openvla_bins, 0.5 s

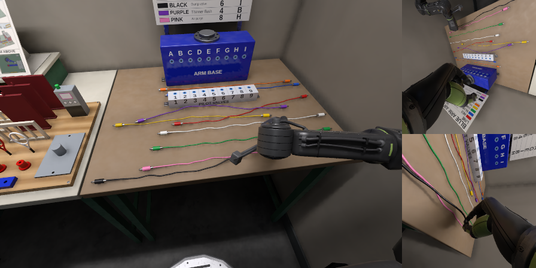R 246 29 572, 62 45 65, -12 -76 64, 1, tips 15 35 124, 16 59 126, 7 45 63, -10 42 56, -22 41 51. L -247 -361 346, -12 -20 97, -80 -56 -22, 14, tips 15 -26 125, 15 -67 125, 6 -44 75, -10 -40 66, -21 -39 59. Base. Head -8 49. Camera 504, 0 -66 -75

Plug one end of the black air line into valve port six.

98 75 157 127 81 181 0 129 135 125 130 121 124 128 128 128 128 128 128 128 129 128 128 128 128 128 128 128 38 128 128 128 128 128 128 128 128 128 128 128 128 128 128 128 128 128 128 128 128
